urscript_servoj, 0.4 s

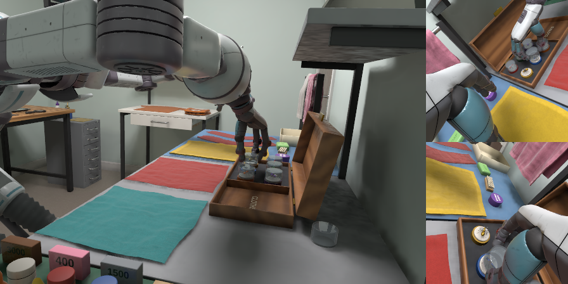R joints 134 30 -103 107 69 -51 45, 736 88 855, 0 -1 -100, 74 67 -1, 42, tips 21 27 153, 30 88 155, 6 90 154. L joints 102 77 -52 112 95 -69 -6, 679 376 967, 0 0 -100, -77 64 0, 119, tips 22 14 152, 30 -130 154, 6 -130 154. Torso joints 291. Camera 648 -844 1096, -3 98 -22, 100 5 6
servoj([2.3417, 0.5191, -1.7943, 1.8698, 1.2063, -0.8887, 0.7841]) # right
rq_move(166) # right
set_thumb([0.021, 0.027, 0.153]) # right
set_index([0.030, 0.088, 0.155]) # right
set_middle([0.006, 0.090, 0.154]) # right
servoj([1.7849, 1.3418, -0.9007, 1.9592, 1.6546, -1.2125, -0.1105]) # left
rq_move(0) # left
set_thumb([0.022, 0.014, 0.152]) # left
set_index([0.030, -0.130, 0.154]) # left
set_middle([0.006, -0.130, 0.154]) # left
set_torso([0.291])

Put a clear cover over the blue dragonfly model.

servoj([2.3374, 0.5193, -1.7955, 1.8705, 1.1992, -0.8865, 0.7877]) # right
rq_move(197) # right
set_thumb([0.022, 0.034, 0.151]) # right
set_index([0.030, 0.083, 0.154]) # right
set_middle([0.006, 0.087, 0.153]) # right
